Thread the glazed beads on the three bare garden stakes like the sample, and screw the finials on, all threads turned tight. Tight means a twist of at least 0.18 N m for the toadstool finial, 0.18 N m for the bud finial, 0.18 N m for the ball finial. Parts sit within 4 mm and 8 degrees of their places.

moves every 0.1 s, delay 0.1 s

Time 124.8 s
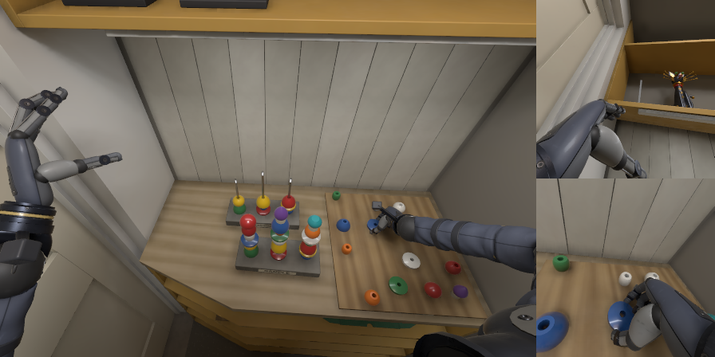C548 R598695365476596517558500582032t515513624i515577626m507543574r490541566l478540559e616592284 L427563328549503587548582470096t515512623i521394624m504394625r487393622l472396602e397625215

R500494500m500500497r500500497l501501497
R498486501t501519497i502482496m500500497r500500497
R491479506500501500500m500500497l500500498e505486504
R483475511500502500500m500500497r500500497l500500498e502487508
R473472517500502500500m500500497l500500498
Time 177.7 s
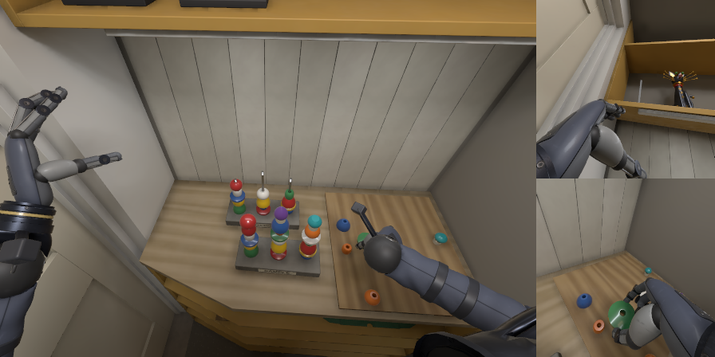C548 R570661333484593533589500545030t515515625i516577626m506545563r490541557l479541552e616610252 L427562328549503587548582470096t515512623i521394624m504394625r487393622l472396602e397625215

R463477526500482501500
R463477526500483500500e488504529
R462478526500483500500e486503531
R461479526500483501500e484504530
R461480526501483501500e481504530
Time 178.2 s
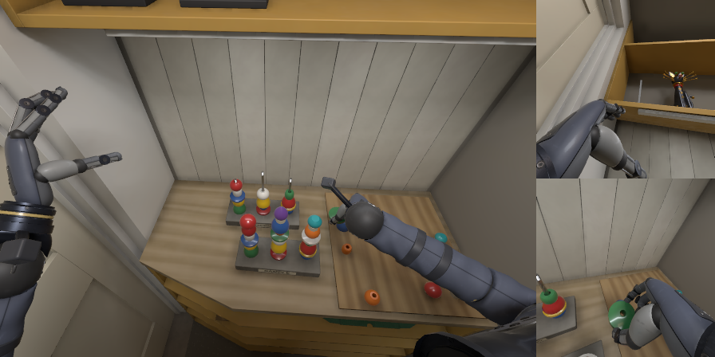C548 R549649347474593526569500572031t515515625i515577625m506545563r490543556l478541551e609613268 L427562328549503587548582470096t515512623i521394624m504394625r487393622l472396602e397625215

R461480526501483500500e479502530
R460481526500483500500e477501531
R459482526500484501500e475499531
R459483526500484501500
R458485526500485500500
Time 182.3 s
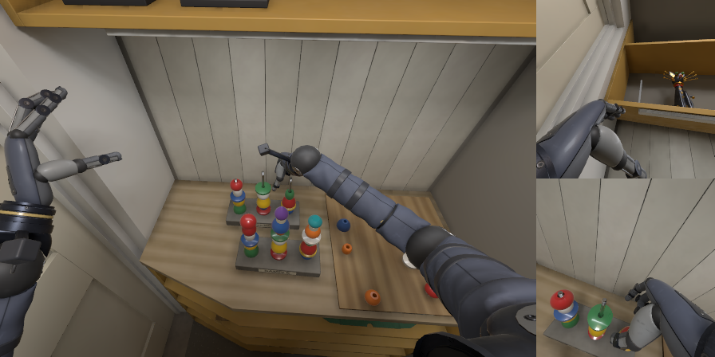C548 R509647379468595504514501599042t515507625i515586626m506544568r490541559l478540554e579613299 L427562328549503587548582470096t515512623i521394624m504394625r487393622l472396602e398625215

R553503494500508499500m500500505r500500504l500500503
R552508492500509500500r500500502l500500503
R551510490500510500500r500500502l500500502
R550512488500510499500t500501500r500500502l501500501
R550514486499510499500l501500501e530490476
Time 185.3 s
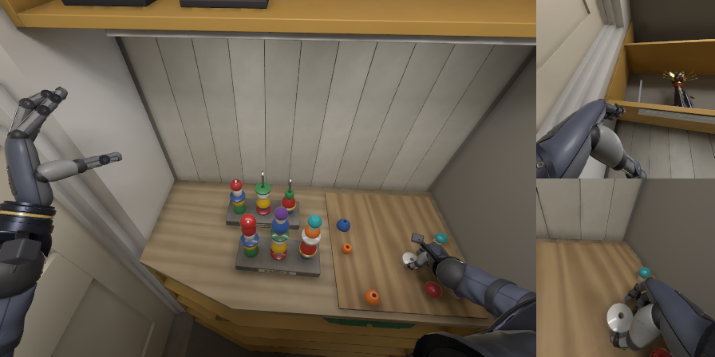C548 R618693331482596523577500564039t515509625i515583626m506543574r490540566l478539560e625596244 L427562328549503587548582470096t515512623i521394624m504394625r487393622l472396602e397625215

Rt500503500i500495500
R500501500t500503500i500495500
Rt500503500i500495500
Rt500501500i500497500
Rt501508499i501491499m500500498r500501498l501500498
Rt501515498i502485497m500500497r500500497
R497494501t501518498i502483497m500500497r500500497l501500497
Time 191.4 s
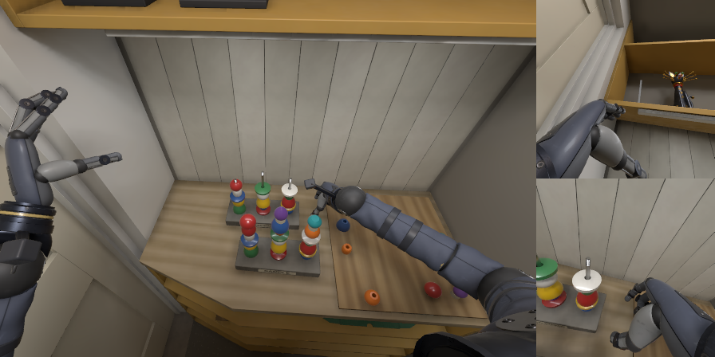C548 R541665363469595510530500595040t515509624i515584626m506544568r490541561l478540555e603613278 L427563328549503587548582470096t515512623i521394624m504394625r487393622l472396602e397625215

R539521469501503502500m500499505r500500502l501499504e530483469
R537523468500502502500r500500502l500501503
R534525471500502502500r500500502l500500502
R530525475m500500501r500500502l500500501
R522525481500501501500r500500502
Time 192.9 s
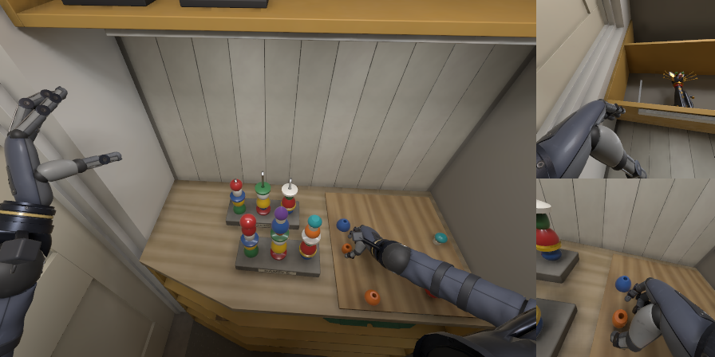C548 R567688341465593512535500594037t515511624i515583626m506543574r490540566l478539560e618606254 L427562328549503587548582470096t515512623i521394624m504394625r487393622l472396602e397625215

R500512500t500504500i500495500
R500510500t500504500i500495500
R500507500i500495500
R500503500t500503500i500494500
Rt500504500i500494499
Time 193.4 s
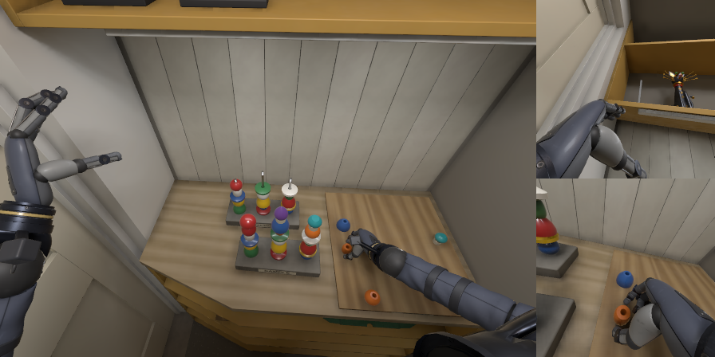C548 R567693341465593513535500594027t515517624i515574626m506543574r490540566l478539560e615610253 L427562328549503587548582470096t515512623i521394624m504394625r487393622l472396602e397625215

Ri500494499
Rt500504500i500495500
Rt500504500
Rt500504500i500496500
Rt500504500i500495500
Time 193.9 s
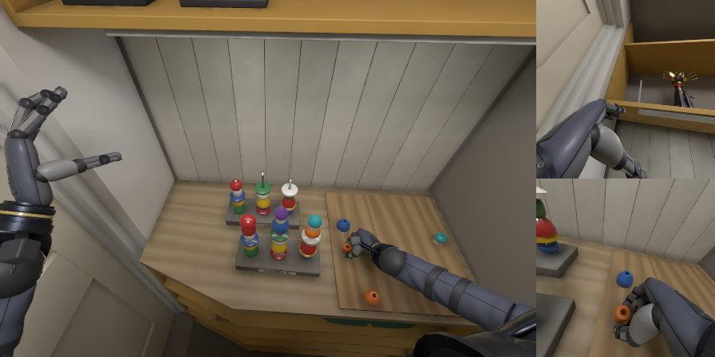C548 R567693341465593513535500594018t515522624i515568626m506543574r490540566l478539560e615610253 L427562328549503587548582470096t515512623i521394624m504394625r487393622l472396602e397625215

Rt500501500i500497500
R500501500t500505499i501494499m500500499l501500499
R500500500t500512497i501488496m500500497r500500497l501500497
R499494500t501518496i502484495e503495502
R497486501t501517496m500500497r500500497l501500497e506492503
R492476504t501518496i502484495m500500497r500500497l501500497e507490506
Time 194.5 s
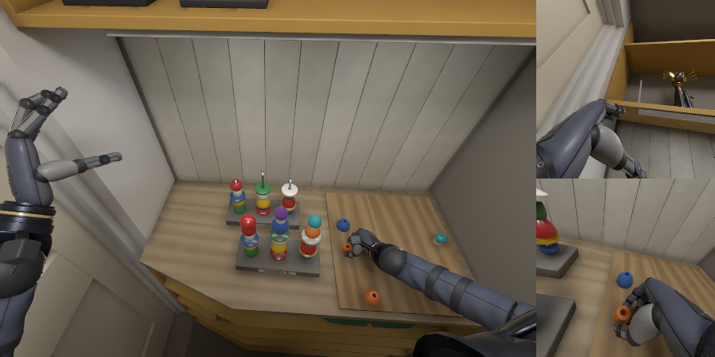C548 R567692341465593513534500594015t515524624i515565625m507543572r490540563l479539557e616609254 L427563328549503587548582470096t515512623i521394624m504394625r487393622l472396602e397625215

R486469507m500500497e507490509
R479464511i503484495m500500497r500500497l500500498e504492514
R473462514m500500497r500500497l500500498e499497517
R470462516e494502518
R469464516m500500497r500501498l500501498e490506520
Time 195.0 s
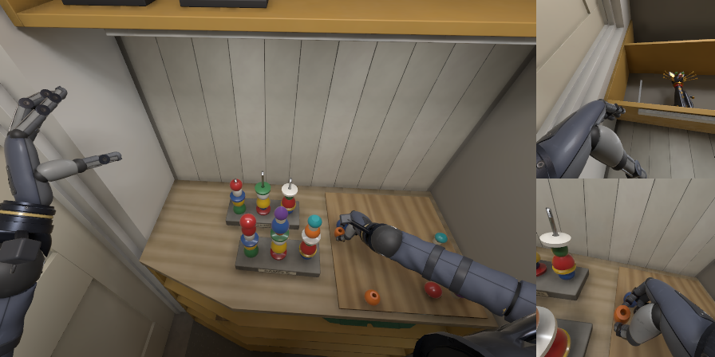C548 R556673347465593513535500594015t515525624i516565625m507544567r491540559l479539553e618605260 L427562328549503587548582470096t515512623i521394624m504394625r487393622l472396602e397625215

R468466516e486508522
R467466517e482510523
R466467518m500501498r499501499l500501499e478512525
R466468518e475512527
R465469519e472511529
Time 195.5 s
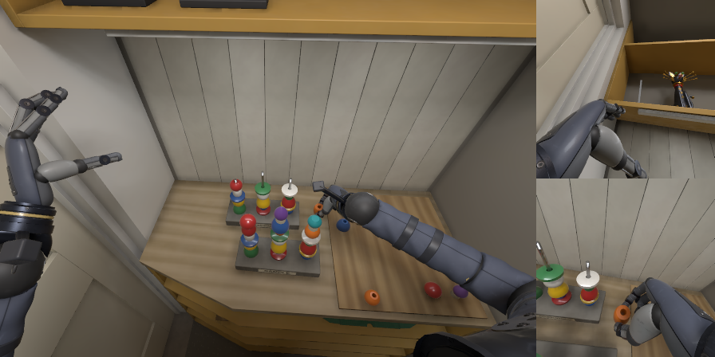C548 R538654356465593513535500594015t515525624i516565625m507544564r490541557l479541551e609610272 L427563328549503587548582470096t515512623i521394624m504394625r487393622l472396602e397625215

R464470519t502517495m500501499r500501499l500501500e469509530
R464471519e467507531
R464473520e464504531
R462475520e462502530
R461477520e461499529
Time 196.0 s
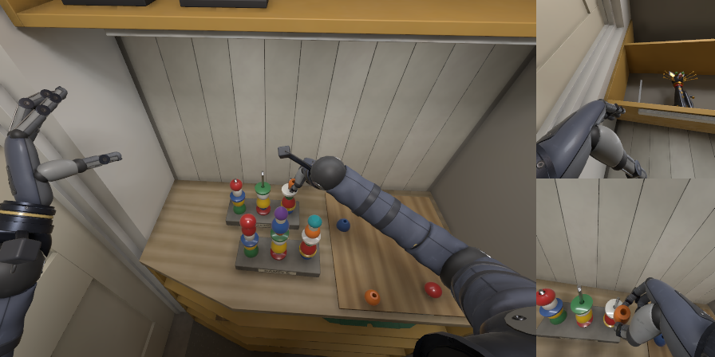C548 R516637368465593512534501594015t515525624i516565625m507545562r490542556l478542551e587615292 L427562328549503587548582470096t515512623i521394624m504394625r487393622l472396602e397625215

R463482519e462497525
R467487518e466496520
R472493515e472496515
R479498511
R486501507
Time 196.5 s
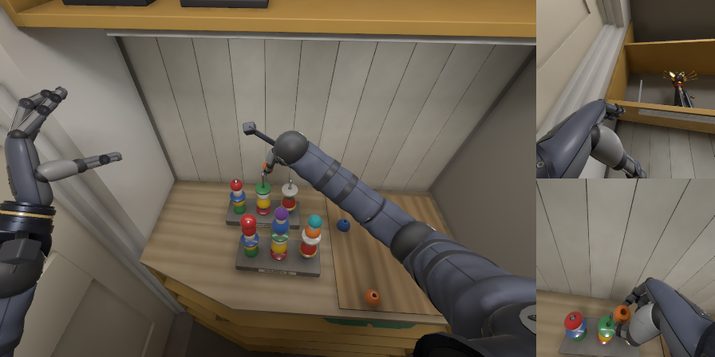C548 R500631377465593512534501594015t515525624i516565625m507545562r490542556l478542551e572613302 L427562328549503587548582470096t515512623i521394624m504394625r487393622l472396602e398625215

R492502504
R496500502
hold
hold
hold
R502503500
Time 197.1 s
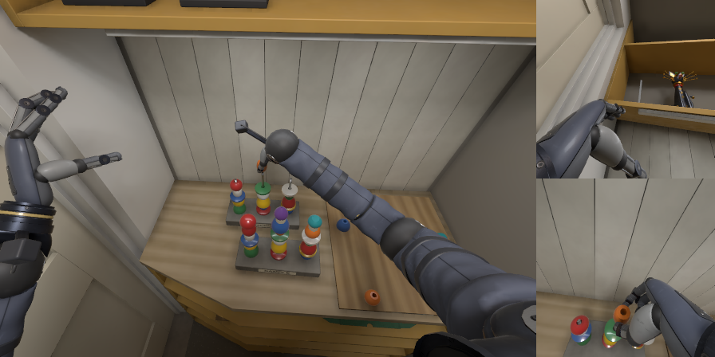C548 R496631379465593513534500594015t515525624i516565625m507545562r490542556l478542551e567613304 L427562328549503587548582470096t515512623i521394624m504394625r487393622l472396602e397625215

R502507501
R502512501
R500518500
R500526499
R500531500
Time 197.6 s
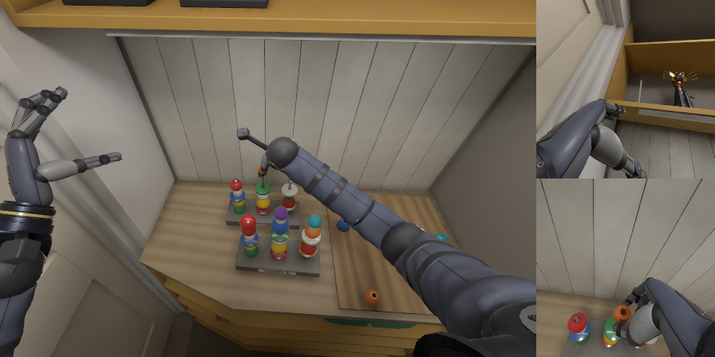C548 R497638379465593512534500594015t515525624i516565625m507545562r490542556l478542551e568614302 L427562328549503587548582470096t515512623i521394624m504394625r487393622l472396602e397625215

R500529500
R500525499e501505494
R500518499e501503497
R501511500e500502498
R500505500
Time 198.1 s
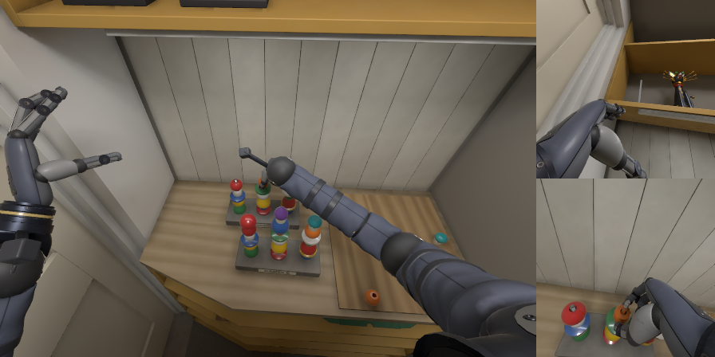C548 R497652379465593512534500594015t516525624i516565625m507545562r490542556l478542551e568618298 L427562328549503587548582470096t515512623i521394624m504394625r487393622l472396602e397625215

hold
hold
R500501500t502513497i501488496r500501500
R500500500t500504499i500496499r500501500
R501494500t500499500i500501500r500499500
R504486499t500498500i501502500r500499500
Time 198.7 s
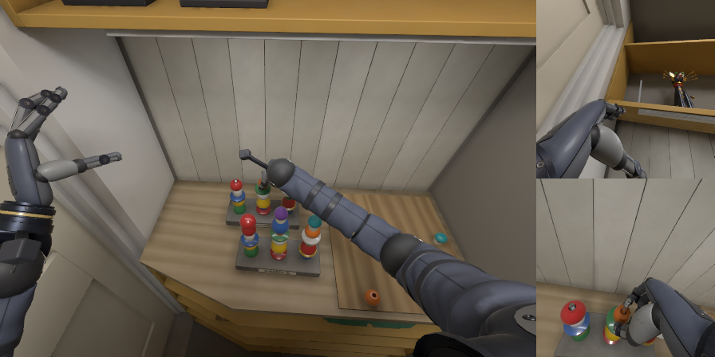C548 R497653379465593513535500594016t516524624i515566625m507545562r490543556l478542551e568618298 L427562328549503587548582470096t515512623i521394624m504394625r487393622l472396602e397625215

R514481498501501500500t500497500i501503500
R526482496500502500500t499496500i500504500
R538488492500503500500t499489500i499513500m500499505r500500503l501498502
R547495489500504500500t499489500i499514500m500498507r500499504l501497503e540496485
R550502485500505500500m500498507r500499507l500498505
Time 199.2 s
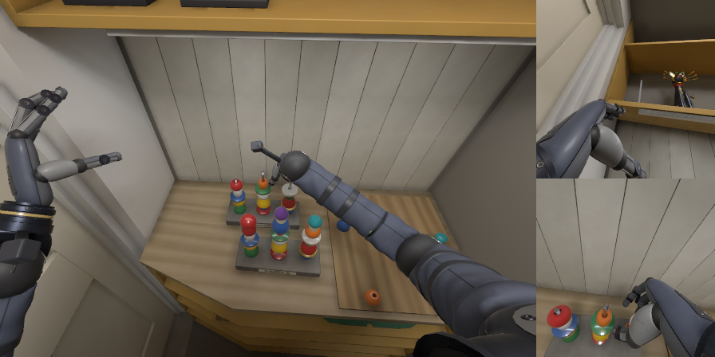C548 R508645377465593514537500593026t516518624i516573625m507545564r490542557l478541552e577617296 L427562328549503587548582470096t515512623i521394624m504394625r487393622l472396602e398625215

R549506482500505500500m500500506
R547509479499506500500m500500505r500499504l500500502
R545511477499507500500r500500502l501500502
R543514474500507500500r500500502e536491470
R541515472500507500500l500500502e535488469
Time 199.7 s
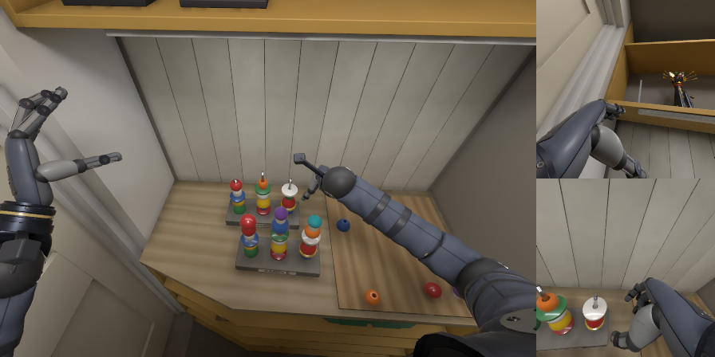C548 R534648367467593518547500588038t515510624i515583625m507543574r490540564l479539557e598615282 L427562328549503587548582470096t515512623i521394624m504394625r487393622l472396602e397625215

R539516469500508500500l500500502e531487468
R537516467500508500500
R534517464500508500500
R531518462500508500500
R529519461500508499500e520483470
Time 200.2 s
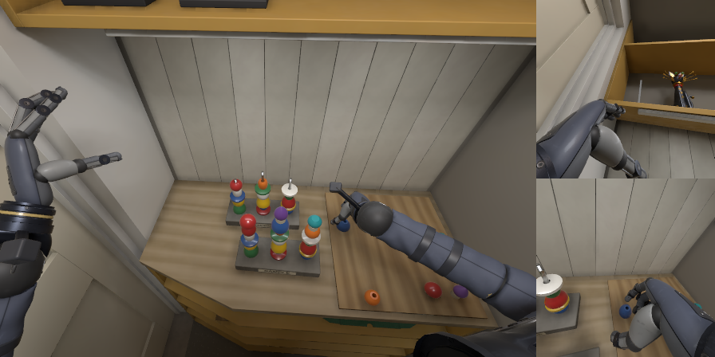C548 R556657349469592523560500580038t515510624i515583625m507543574r490541566l479539559e616607264 L427562328549503587548582470096t515512623i521394624m504394625r487393622l472396602e397625215

R527519459499508499500e517482472
R524519457499508500500e514484471
R521520457500507500500e511487471
R518521456500506500500e507490471
R515522455500506500500e503493470
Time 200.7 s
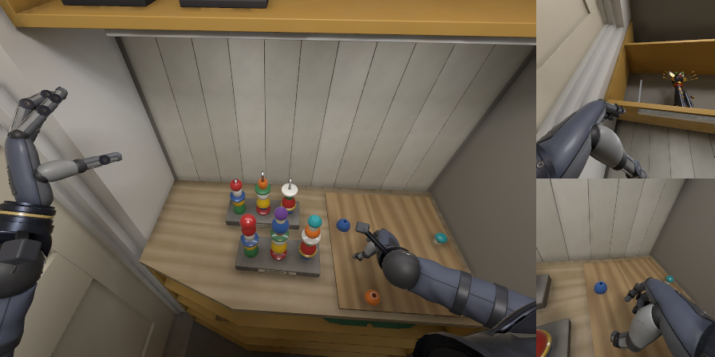C548 R570668326473593527571500570038t515510624i515583625m507543574r490541566l479539559e624598247 L427562328549503587548582470096t515512623i521394624m504394625r487393622l472396602e397625215

R512523458500505499500e500497472
R509523463500504499500
R506522472
R504520481499502500500
R502515489
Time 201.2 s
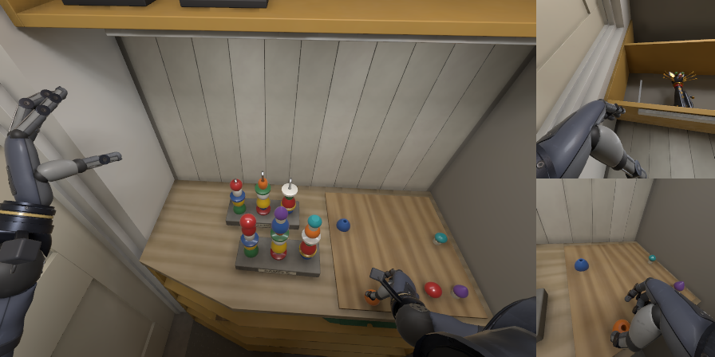C548 R576680305476593529576499564038t515510624i515583625m507543574r490541566l479539559e624597232 L427562328549503587548582470096t515512623i521394624m504394625r487393622l472396602e397625215

R501510495500500500500
R500505499
hold
hold
R500505500t500505500i500496500
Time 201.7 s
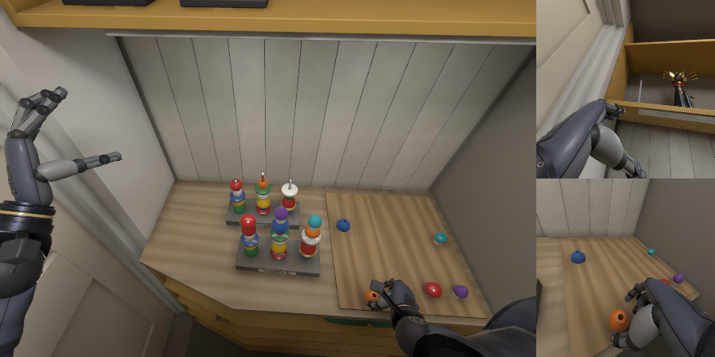C548 R577685302476593529577500564038t515510624i515583625m507543574r490541566l479539559e622599229 L427562328549503587548582470096t515512623i521394624m504394625r487393622l472396602e397625215

R499511500i500495500
R499513500t500505500i500495500
R500513500t500504500i500495500e495507501
R500511500t500504500i500495500
R500508500i500495500
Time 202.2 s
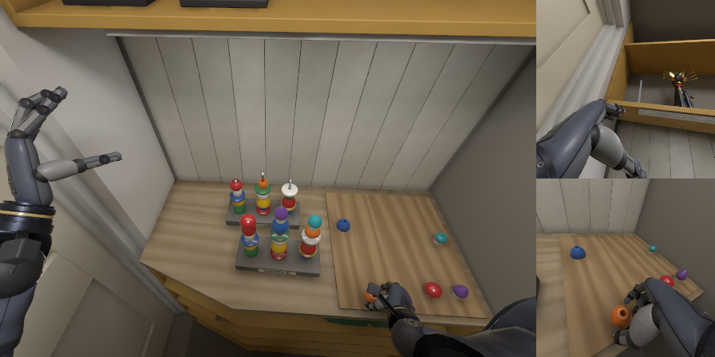C548 R577690302476593529577500564030t515515624i515577625m507543574r490541566l479539559e620602229 L427562328549503587548582470096t515512623i521394624m504394625r487393622l472396602e397625215

Rt500504500i500495500
R500501500t500504500i500498500
Rt500501500
Rt501507499i501493499m500500499r500500499l500500499
Rt501513498i502486497m500500497r500500497l501500497
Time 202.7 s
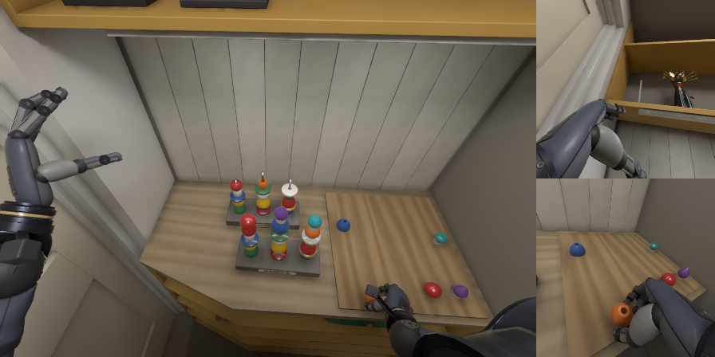C548 R577692302476593529577500564025t515518624i515573626m507543574r490541566l479539559e619603229 L427563328549503587548582470096t515512623i521394624m504394625r487393622l472396602e398625215

R500499500t501517497i502483496
R499493502m500500497r500500497l501501497
R497486505500498500500t501518496i502483496m500500497r500500497l501500497
R493477512500497500500m500500497l500500498
R489469521500495500500m500500497r500500497l500500498e510490520
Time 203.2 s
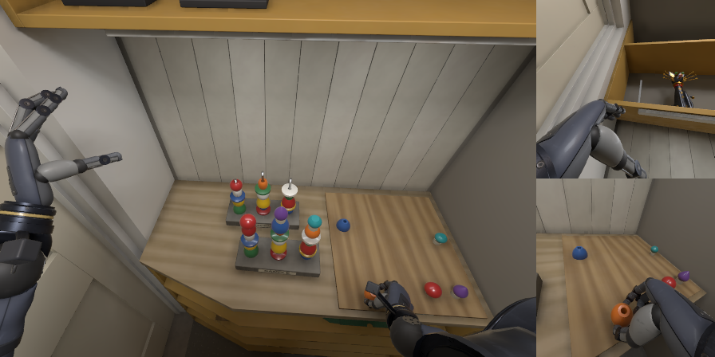C548 R575686305475593528575500566023t515520624i516572625m507543569r491540561l479539555e621601231 L427562328549503587548582470096t515512623i521394624m504394625r487393622l472396602e397625215

R484466529500493500500m500500497l500500498e509492527
R480466534500492500500m500500497r500501497l500501498e506496530
R478467536500492500500e502499530
R477467536500491500500m500501497r499501498l500501499e500500530
R476468536500490500500e497502530
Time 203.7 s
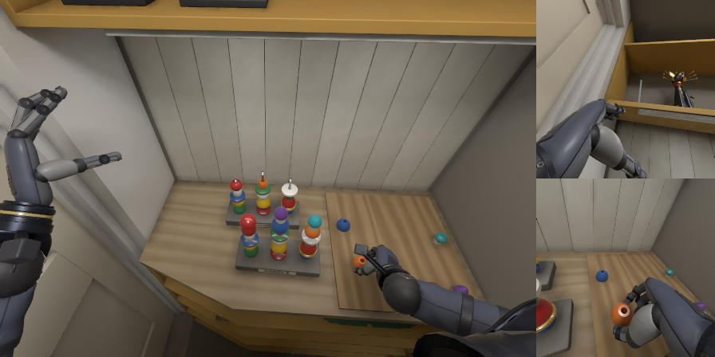C548 R565670321472593525566500575022t515520624i516572625m507543565r491541558l479540552e624599243 L427562328549503587548582470096t515512623i521394624m504394625r487393622l472396602e397625215

R475469536500490500500e495505530
R474470536500490501500m500501499r500501499l500501499e492506531
R473471536500489501500
R472472536500489500500
R472473536500490500500
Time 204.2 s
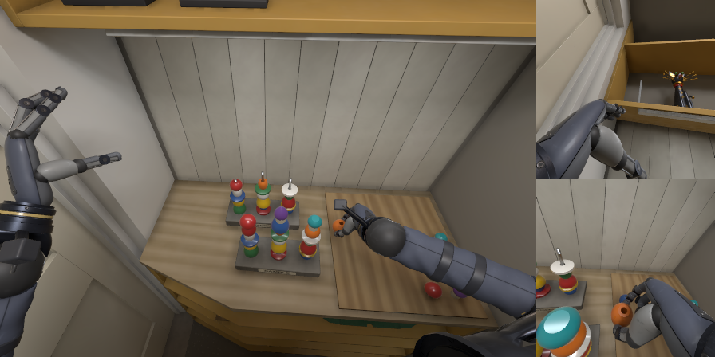C548 R551653341468593518550500587023t515520624i516572625m507545562r490542556l478541551e620602260 L427562328549503587548582470096t515512623i521394624m504394625r487393622l472396602e397625215

R471474536500491500500
R469475537501491500500
R468478537501492501500
R468480537500492501500e471505537
R469484535500493500500e470503535
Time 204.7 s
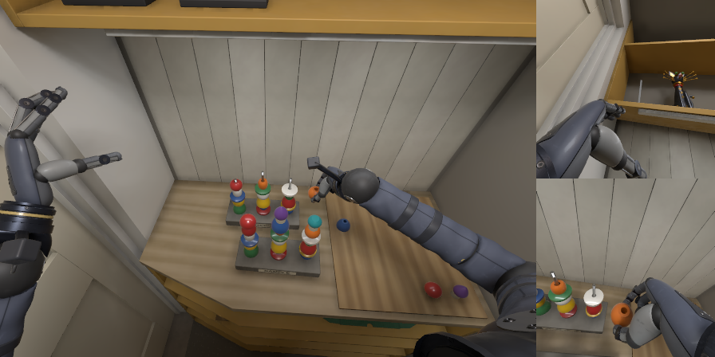C548 R534640361465593513534500594023t515520624i516572625m507545562r490542556l478541551e607609279 L427562328549503587548582470096t515512623i521394624m504394625r487393622l472396602e397625215

R471489532501495500500e469503530
R475495526501497500500
R480499520500498500500
R487501513
R493502507
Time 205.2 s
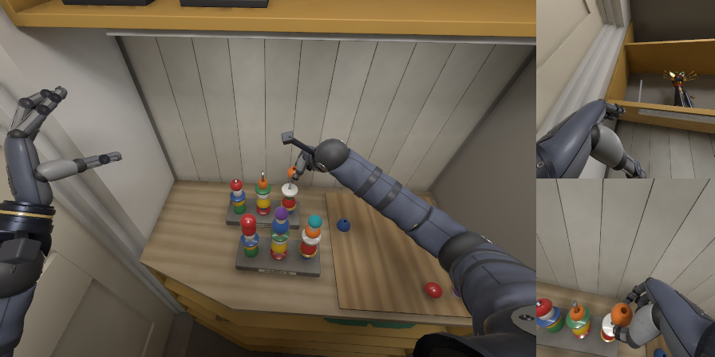C548 R520636376464593509527501596023t515520624i516572625m507545562r490542556l478541551e592610294 L427562328549503587548582470096t515512623i521394624m504394625r487393622l472396602e397625215

R498502503
R500500501501500501500
R500499500
hold
R500500499
R500503499
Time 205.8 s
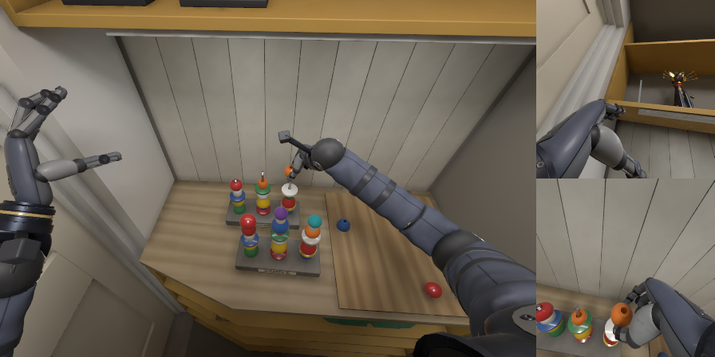C548 R519637377464593510527500596023t515520624i516572625m507545562r490542556l478541551e589611296 L427562328549503587548582470096t515512623i521394624m504394625r487393622l472396602e397625215

R501506500
R500513500
R500519499
R500524499
R500525500
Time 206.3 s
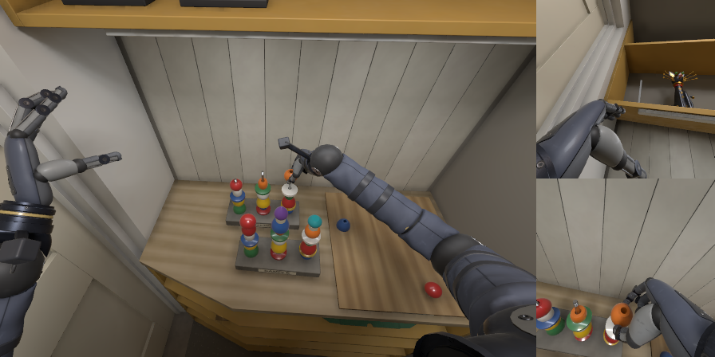C548 R519642377464593510527500596023t515520624i516572625m507545562r490542556l478541551e589612294 L427562328549503587548582470096t515512623i521394624m504394625r487393622l472396602e397625215

R500521500
R500513500
R500506500
hold
hold
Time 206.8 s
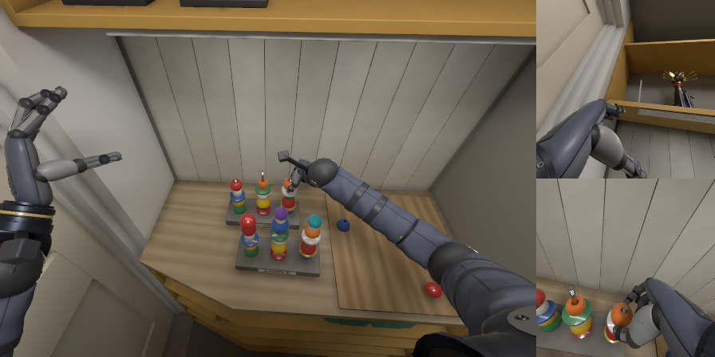C548 R519651377463592510527500596023t515520624i516572625m507545562r490542556l478541551e588615292 L427562328549503587548582470096t515512623i521394624m504394625r487393622l472396602e397625215

hold
R500502500t502513498i501487497
R502502499t500504499i500495499
R507502498t500499500i500501500
R515504497499499499500t499498500i500502500e513494496
R526508495499498498500t499497500i500503500e522491492
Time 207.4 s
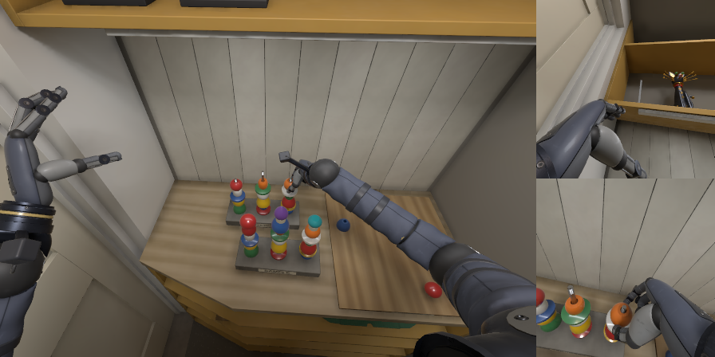C548 R520652377463592510527500596025t516519624i516573625m507545562r490542556l478541551e589615291 L427562328549503587548582470096t515512623i521394624m504394625r487393622l472396602e397625215

R535511493500497499500t499494500i500507500m500499502r500499501l500499501
R541516491500496499500t500489500i500513500m500499505r500497503l501498503
R544520491500495498500t500490500m500499506r500499506l500498505
R545524491499495497500m500500506r500499505
R544526492499495497500m500500506l500500502
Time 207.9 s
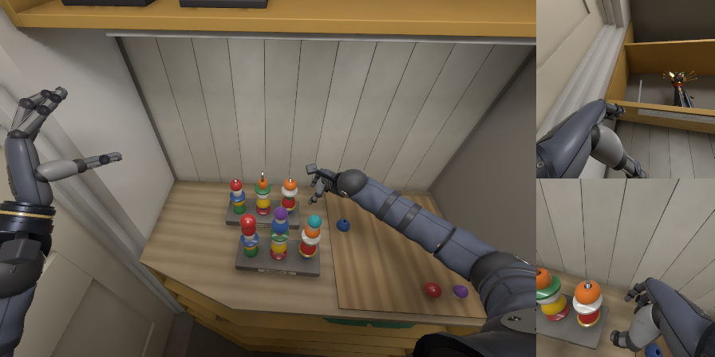C548 R539660373466594507520500598040t515509624i515585625m507544567r490540560l478539554e603610283 L427562328549503587548582470096t515512623i521394624m504394625r487393622l472396602e397625215

R542527492500495498500m499500505r500500502l501500502
R541528491500495498500r500500502
R537529491500496498500r500500502
R530528493500497498500r500500502l500500502e507493496
R522526495r500500502
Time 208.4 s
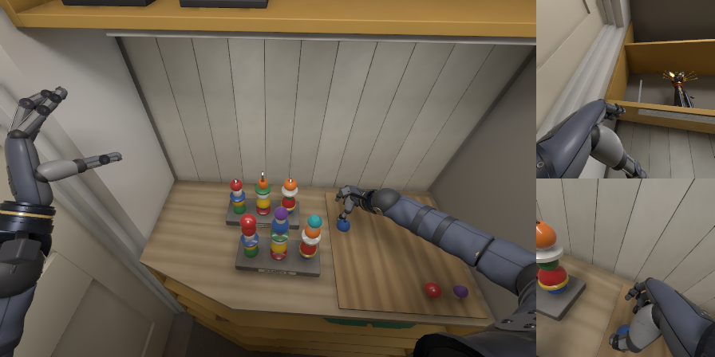C548 R562675368470595504511500599044t515506624i515587625m506544574r490540564l479539557e613603276 L427562328549503587548582470096t515512623i521394624m504394625r487393622l472396602e397625215

R514522497500499499500l500500502
R507517497
R503510499
hold
hold
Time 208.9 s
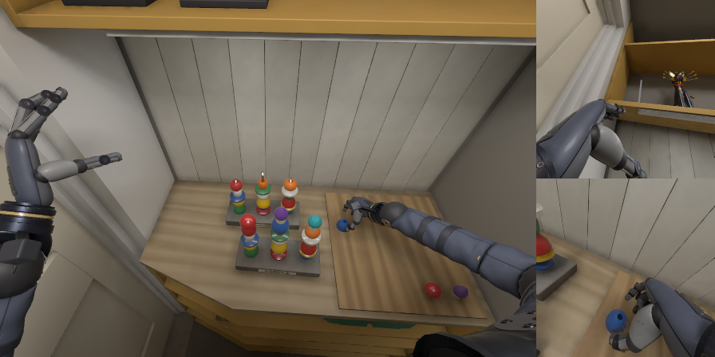C548 R570686366471596503509500600044t515506624i515587625m506544574r490540566l478539560e613604276 L427563328549503587548582470096t515512623i521394624m504394625r487393622l472396602e397625215

hold
R500506500t500506500i500494500
R500512500
R500515500i500494500
R500515500t499504500i499495500
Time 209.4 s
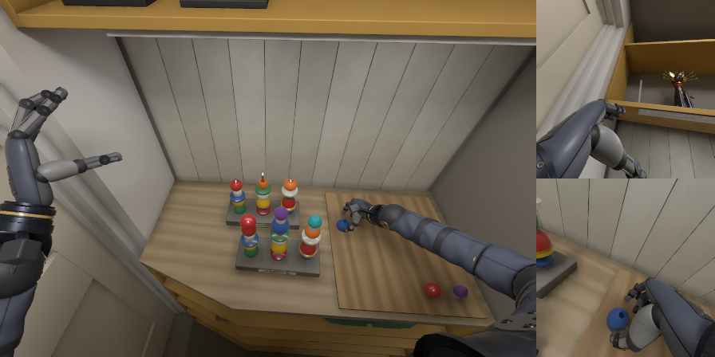C548 R570689366471596503509500600038t515510624i516582625m506544574r490540566l478539560e612605276 L427563328549503587548582470096t515512623i521394624m504394625r487393622l472396602e397625215

R500512500t499504500i499495500
R501507500t500504500i500495500
R500504499t500504500i500495500
Rt500504500i500495500
Rt500503500i500496500
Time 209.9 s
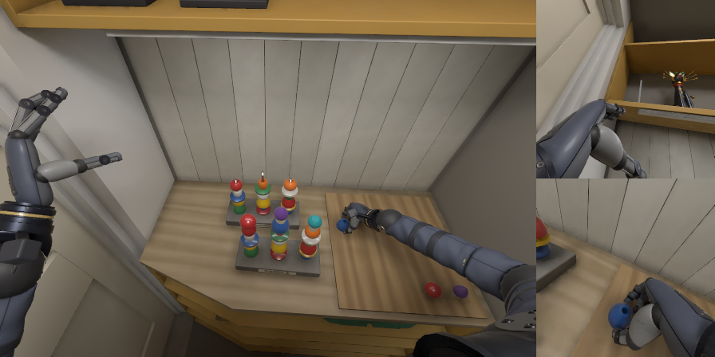C548 R570694366471596503509500600030t515515624i515576625m506544574r490540566l478539560e609608277 L427563328549503587548582470096t515512623i521394624m504394625r487393622l472396602e397625215

Rt501509499i501490498m501500498r500501498l500500498
Rt501516498i502484497m501500497r500500497l501500497
Rt501517497i502484496m500500497r500500497
R500501500t501519497i502483497m500500497r500500497l501501497
R500500500m500500497r500500497
R500495500m500500497r500500497l500500498
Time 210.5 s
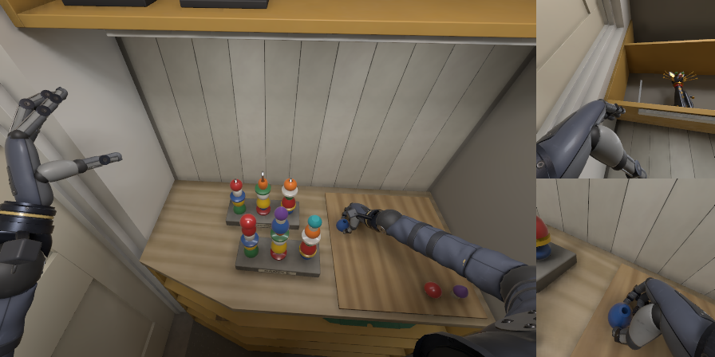C548 R570694366471596503509500600027t515517624i515574625m506544570r490540563l479539556e609608277 L427563328549503587548582470096t515512623i521394624m504394625r487393622l472396602e397625215

R499487500i502482496m500500497r500500497l500500498
R495474501500499500500
R490465501500497500500m500500497r500501497l500501498
R484459501500497500500
R479456502500497501500
